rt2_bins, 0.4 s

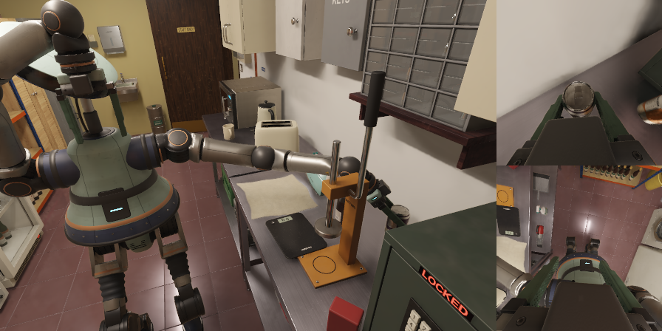R 280 53 452, 0 0 -100, 0 -100 0, 80. L 483 799 103, 40 58 -71, 84 -55 2, 56. Camera 946 169 668, -83 29 -48, 35 93 -6

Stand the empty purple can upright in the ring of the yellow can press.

0 128 128 128 128 128 128 0 101 94 184 126 126 122 83
